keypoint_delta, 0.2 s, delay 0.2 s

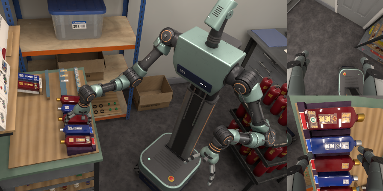R -227 1208 934, -25 97 -7, -93 -26 -27, 115, tips 0 -67 146, 12 65 147, -12 65 147. L 415 1120 617, -30 90 -32, -73 0 68, 126, tips 0 75 145, 12 -74 147, -12 -74 147. Base. Camera 1331, 9 71 70, 99 -13 0

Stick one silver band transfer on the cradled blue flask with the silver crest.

R490481595488491496538517511t500511500i500481499m500481499 L500500501500499500500499500 B500500500
